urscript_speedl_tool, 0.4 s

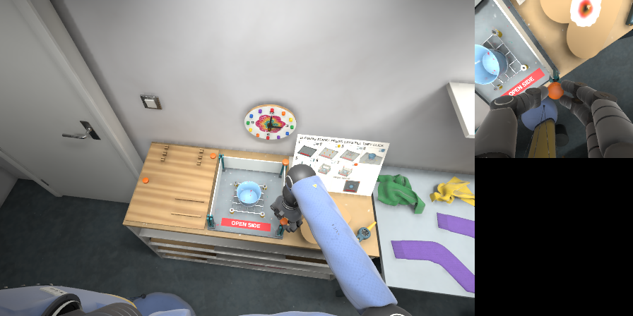R 187 1101 380, 1 100 -1, 69 -1 -72, 21, tips 0 -21 176, 15 22 178, -15 22 178. Base. Camera 1312, 0 85 53, 100 0 0

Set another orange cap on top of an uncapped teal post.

speedl(in_tool([0.006, 0.001, 0.069, 0.00, 0.00, 0.00]), a=5)
rq_move(245)
set_thumb([0.000, 0.000, 0.000])
set_index([0.000, -0.002, -0.001])
set_middle([0.000, 0.000, 0.000])
set_base([0.000, 0.000, 0.000])
